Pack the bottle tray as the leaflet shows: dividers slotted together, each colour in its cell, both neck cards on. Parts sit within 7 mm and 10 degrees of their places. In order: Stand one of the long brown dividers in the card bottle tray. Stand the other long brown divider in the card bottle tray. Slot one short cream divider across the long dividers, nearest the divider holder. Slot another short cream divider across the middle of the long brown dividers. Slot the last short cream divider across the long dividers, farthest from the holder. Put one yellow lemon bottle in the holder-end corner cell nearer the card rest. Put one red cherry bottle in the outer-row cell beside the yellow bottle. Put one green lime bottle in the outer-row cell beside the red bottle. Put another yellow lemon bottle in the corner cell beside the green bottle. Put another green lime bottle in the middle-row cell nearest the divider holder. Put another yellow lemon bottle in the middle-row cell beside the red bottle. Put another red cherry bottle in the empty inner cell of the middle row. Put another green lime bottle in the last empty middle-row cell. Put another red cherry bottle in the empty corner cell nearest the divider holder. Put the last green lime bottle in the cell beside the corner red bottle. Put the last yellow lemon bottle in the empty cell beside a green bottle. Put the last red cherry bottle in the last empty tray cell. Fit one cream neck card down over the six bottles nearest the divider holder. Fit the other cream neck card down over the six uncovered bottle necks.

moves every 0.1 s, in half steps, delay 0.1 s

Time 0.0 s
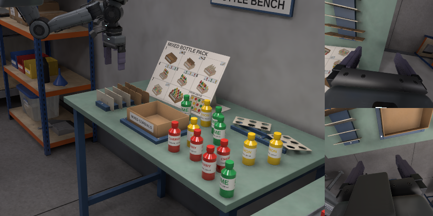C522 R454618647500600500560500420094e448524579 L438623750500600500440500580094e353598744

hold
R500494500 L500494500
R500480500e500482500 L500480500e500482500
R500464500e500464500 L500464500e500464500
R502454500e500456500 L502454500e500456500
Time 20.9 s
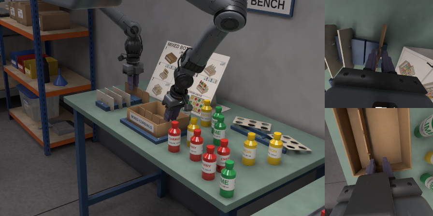C522 R511666619479594527580500560024e552547555 L468668722500600500580500560012e416547708

L500502500
hold
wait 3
L500476500
L500448500
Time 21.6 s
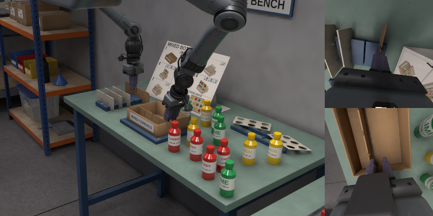C522 R511666620479594527580500560024e552547555 L469668722500600500580500560002e417547708

L500422502
L501410496
L509420477500498500500
L520440453500496500500e498474510
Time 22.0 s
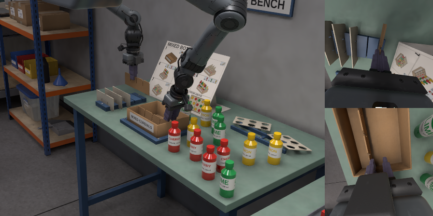C522 R511666620479594527580500560024e552547555 L469652721500600500580499560002e410539713

L529470426500494502500
L536496411498494502500
L535508405498494500500
L535508407500492500500
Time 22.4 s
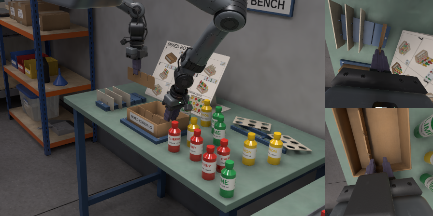C522 R511666620479594527580500560024e552547555 L473644710500600501578500563002e412537713

L537506407500492500500
L539506406500492500500e551522481
L537506407500492500500
L537506407500494500500
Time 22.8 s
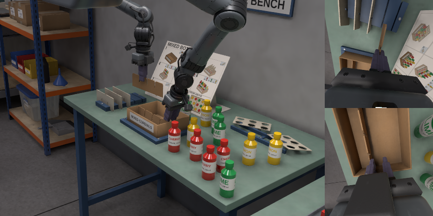C522 R511666620479594527580500560024e552547555 L482646686500600500573500568002e421543709

L535506407500494500500
L537506407500492500500
L542506412498494500500
L545506419498496500500
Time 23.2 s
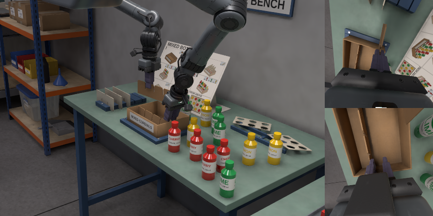C522 R511666620479594527580500560024e552547555 L489647668500600500570500571002e434549702

L539506438
L527504458e540506471
L514502478
hold
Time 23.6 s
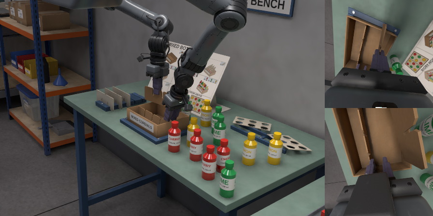C522 R511666619479594527580500560024e552547555 L499649651500600500568500573002e445553693

L502500500
hold
hold
L500500500
hold
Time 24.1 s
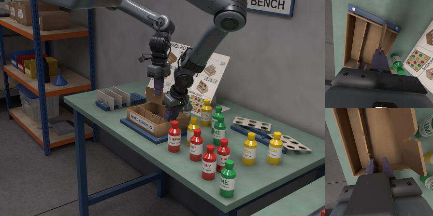C522 R511666620479594527580500560024e552547555 L500649650500600500568500573002e446553693

hold
L508506489
L514514480502500500500
L511524484
L503534495
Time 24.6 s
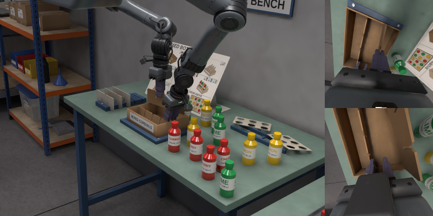C522 R511666620479594527580500560024e552547555 L501650648500600500568500573002e448554690

L498538500500508498500
L498534500503516496500
L498532498503518496500
L496532497503520496500
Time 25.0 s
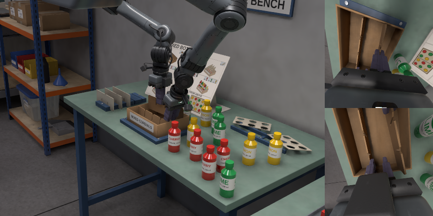C522 R511666620479594527580500560024e552547555 L502659647501600502574498568002e448557688

L496526497503516496500
L496520497503508496500
L496518497503502496500
L495518497503500496500
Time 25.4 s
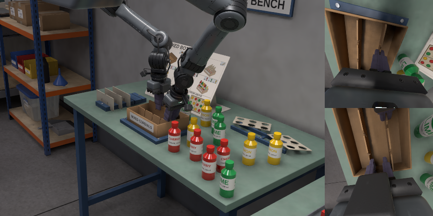C522 R511666620479594527580500560024e552547555 L501664646504600503580495560002e448558686

L493518495503500495500
L493518495503500495500
hold
L500502500500500500512
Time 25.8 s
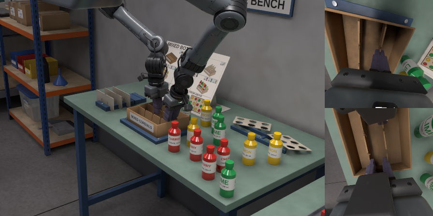C522 R511666620479594527580500560024e552547555 L499668645507600505579491560002e446561685

hold
hold
hold
hold
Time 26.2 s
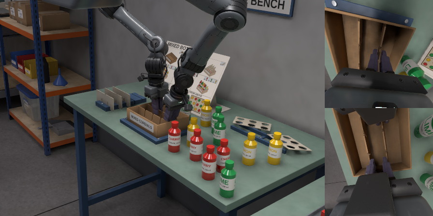C522 R511666620479594527580500560024e552547555 L499668645507600505579491560014e446561685

hold
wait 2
L498474500
L493446503e497476524
L477442524e482468541
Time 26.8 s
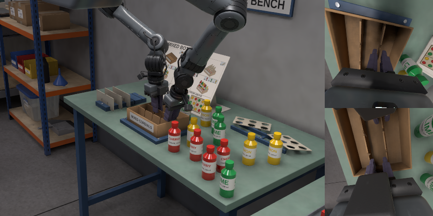C522 R511666619479594527580500560024e552547555 L499664645507600505579491560014e446560686

L458454549500500502507
L444474568497500504500
L437492579497500504500
L436500585497500504500
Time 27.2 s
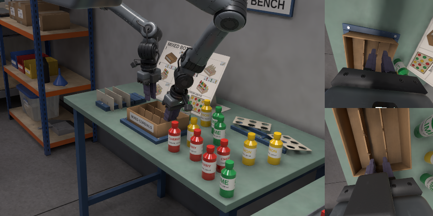C522 R511666620479594527580500560024e552547555 L489656657506600504579493560021e438553697

L436500585
L437500583497500504500e431466539
L435500583e435466532
L436500585497500504500e431468527
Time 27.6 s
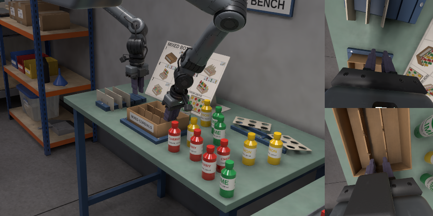C522 R511666620479594527580500560024e552547555 L475656676504600503580496560021e421547707

L434500585e437470520
L439500584499500504500
L442500578497500504500
L451500562
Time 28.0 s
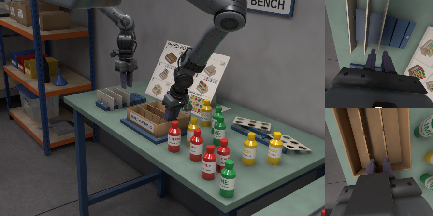C522 R511666620479594527580500560024e552547555 L461656695501600501580499560021e407540712

L465500544
L483500523
L494500509
hold
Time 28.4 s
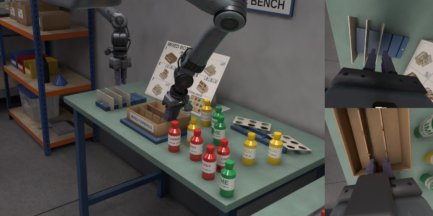C522 R511666620479594527580500560024e552547555 L454656703501600500580499560021e399536713

hold
hold
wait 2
L500526500500500502500
L500550500
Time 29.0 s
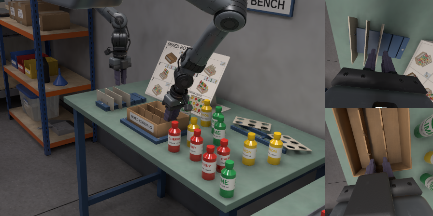C522 R511666620479594527580500560024e552547555 L454656703501600500580499560021e399536713

L500554498
L500546502500502500479
L500530502
L500512500
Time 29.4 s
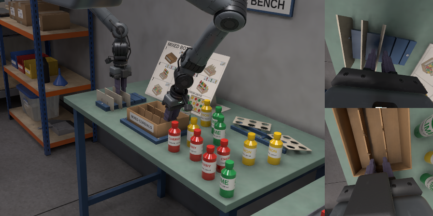C522 R511666620479594527580500560024e552547555 L454667703500600500580500560021e404543711

L500502500
hold
hold
hold
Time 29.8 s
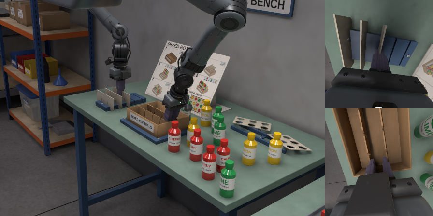C522 R511666620479594527580500560024e552547555 L454668703500600500580500560002e404544711

L500500500
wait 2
L500472500
L500442500e483464515
L500420502e474454517
L500408498e470452517
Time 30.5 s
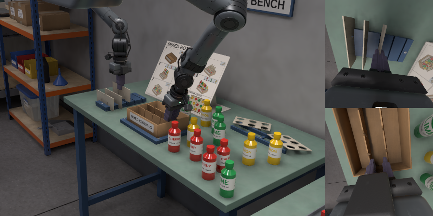C522 R511666620479594527580500560024e552547555 L454660703500600500580500560002e402540712

L508422489500508500500
L514446480500520500500
L522474472500528502500
L525492468500534502500
